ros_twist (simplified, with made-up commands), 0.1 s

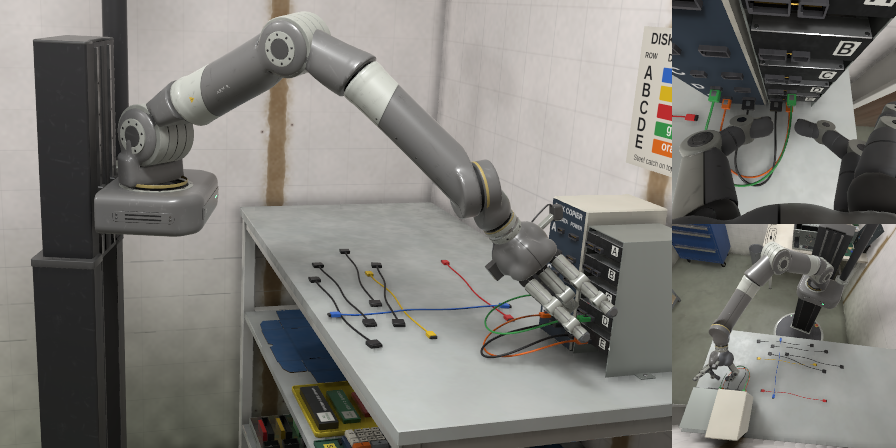R 827 -262 118, 64 20 -74, 29 -96 0, 25, tips 0 -25 158, 30 125 157, 0 23 160, -30 125 157. Base. Camera 432 -1663 613, 0 97 -26, 100 2 5

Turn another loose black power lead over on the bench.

twist: {linear: {x: -0.112, y: 0.148, z: 0.040}, angular: {x: -0.12, y: 0.25, z: 0.24}}
gripper: {position: 0.027}
thumb: {thumb_x: 0.000, thumb_y: 0.000, thumb_z: 0.000}
index: {index_x: 0.000, index_y: 0.000, index_z: 0.000}
middle: {middle_x: 0.000, middle_y: 0.000, middle_z: 0.000}
ring: {ring_x: 0.000, ring_y: 0.000, ring_z: 0.000}
cmd_vel: {linear: {x: 0.000, y: 0.000}, angular: {z: 0.00}}
